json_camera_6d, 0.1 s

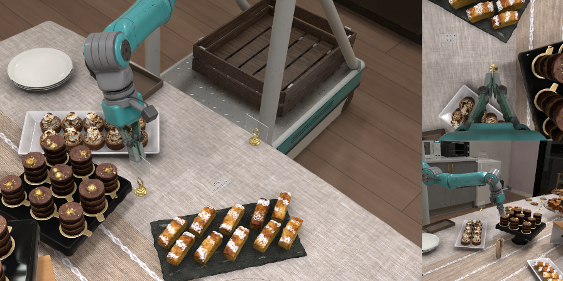R -156 28 1343, 18 85 49, -70 46 -55, 1. Camera 1828, 5 -71 -70
{"arm": {"position": [-0.156, 0.028, 1.343], "rotation": [0.694, 0.237, -0.679, -0.696, 0.462, -0.550], "gripper": 0.001}}

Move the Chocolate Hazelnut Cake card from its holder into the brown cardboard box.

{"arm": {"position": [-0.159, -0.010, 1.357], "rotation": [0.720, 0.215, -0.660, -0.678, 0.424, -0.601], "gripper": 0.000}}
